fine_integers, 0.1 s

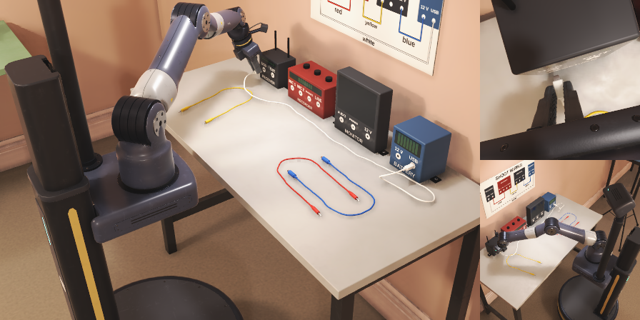R 657 417 859, 38 0 -93, 1 -100 0, 13. Base. Camera -346 -1253 1797, 40 72 -56, 86 -51 -5
65706,41681,85889,30826,132,6010,1280,0,0,0

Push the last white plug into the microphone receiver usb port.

66166,41746,85714,30829,133,6001,0,14,1,5
